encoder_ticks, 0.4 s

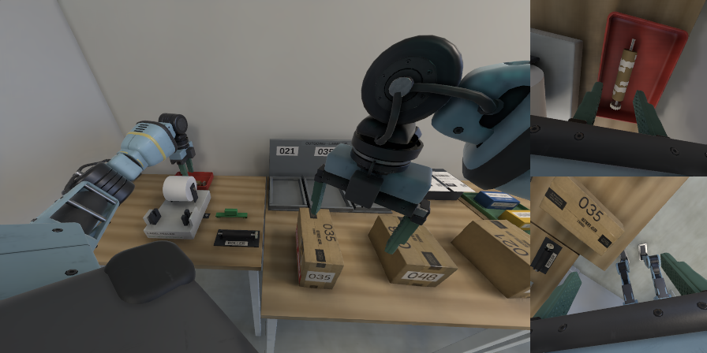R joints 137 2 -83 86 -71 98 -93, 427 68 1080, 0 0 -100, 0 -100 0, 110. L joints 78 66 -25 55 62 -103 -76, 462 694 895, -1 -1 -100, 80 60 -1, 43. Torso joints 391. Base. Camera 188 56 1312, 63 51 -58, 63 -78 0
3607,2068,1101,3027,1235,3165,988,110,2936,2802,1766,2672,2749,874,1179,43,391,0,0,2048

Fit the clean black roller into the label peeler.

3606,2068,1100,3027,1235,3165,988,110,2945,2887,1733,2903,2886,787,1364,56,392,0,0,2048
